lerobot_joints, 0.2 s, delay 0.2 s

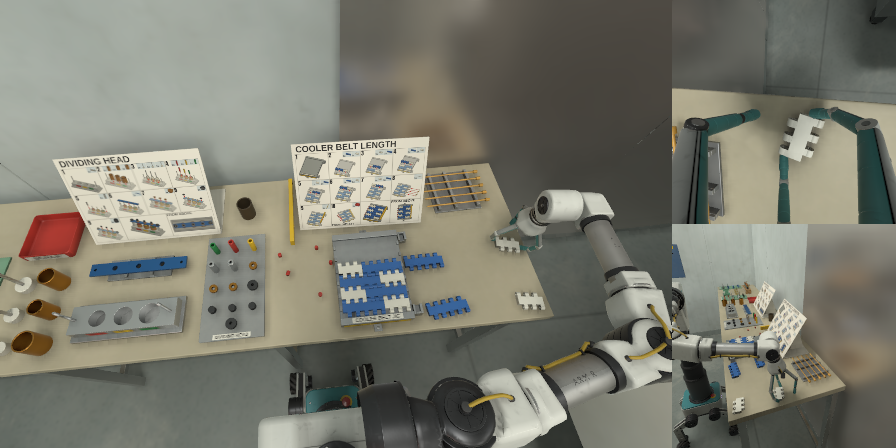R joints 75 84 -80 74 -94 70 18, 513 -643 20, 20 -10 -97, -87 44 -23, 86, tips 0 -48 199, 43 25 199, -44 25 200. Torso joints 366. Base. Head -6 60. Camera 67 -20 994, 49 -4 -87, -10 -99 -1
{"j1.pos": 74.6, "j2.pos": 83.9, "j3.pos": -80.1, "j4.pos": 74.4, "j5.pos": -94.2, "j6.pos": 70.0, "j7.pos": 18.1, "grip.pos": 49, "thumb_x.pos": 0.0, "thumb_y.pos": -47.7, "thumb_z.pos": 199.3, "index_x.pos": 43.1, "index_y.pos": 25.0, "index_z.pos": 199.5, "middle_x.pos": -43.5, "middle_y.pos": 24.9, "middle_z.pos": 199.7, "t1.pos": 366.1, "forward.pos": 0.0, "left.pos": 0.0, "turn_left.pos": 0.0, "pan.pos": -5.7, "tilt.pos": 60.2}

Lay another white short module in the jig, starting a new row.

{"j1.pos": 76.2, "j2.pos": 84.3, "j3.pos": -78.8, "j4.pos": 77.9, "j5.pos": -95.3, "j6.pos": 74.0, "j7.pos": 12.0, "grip.pos": 40, "thumb_x.pos": 0.0, "thumb_y.pos": -47.9, "thumb_z.pos": 199.3, "index_x.pos": 37.0, "index_y.pos": 22.9, "index_z.pos": 199.4, "middle_x.pos": -37.5, "middle_y.pos": 23.9, "middle_z.pos": 199.7, "t1.pos": 366.1, "forward.pos": 0.0, "left.pos": -0.1, "turn_left.pos": 0.0, "pan.pos": -5.7, "tilt.pos": 60.2}
